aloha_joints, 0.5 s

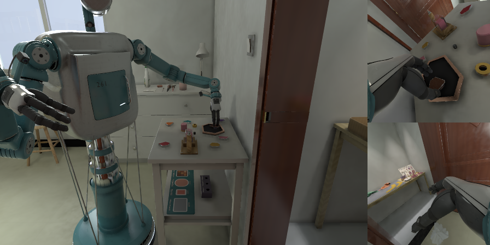R joints 8 23 44 137 58 -87 54, 424 -366 330, 54 66 -53, 80 -60 6, 96, tips 15 -12 123, 21 106 124, 4 106 125. L joints 11 61 -9 73 99 -67 -76, 409 482 42, -1 0 -100, -59 81 0, 51, tips 15 -13 125, 24 -80 125, 7 -80 126. Torso joints 332. Base. Camera 917 -629 485, -51 79 -34, 84 54 -2
[0.191, 1.056, -0.148, 1.277, 1.724, -1.165, -1.323, 0.54, 0.015, -0.013, 0.125, 0.024, -0.080, 0.125, 0.007, -0.080, 0.126, 0.139, 0.398, 0.767, 2.398, 1.009, -1.512, 0.935, 1.00, 0.015, -0.012, 0.123, 0.021, 0.106, 0.124, 0.004, 0.106, 0.125, 0.332, 0.000, 0.000, 0.000]

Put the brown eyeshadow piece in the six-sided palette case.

[0.155, 1.061, -0.129, 1.316, 1.704, -1.092, -1.222, 0.53, 0.015, -0.014, 0.124, 0.024, -0.080, 0.125, 0.007, -0.080, 0.125, 0.139, 0.398, 0.767, 2.399, 1.009, -1.512, 0.935, 1.00, 0.015, -0.012, 0.123, 0.021, 0.106, 0.124, 0.004, 0.106, 0.125, 0.332, 0.000, 0.000, 0.000]
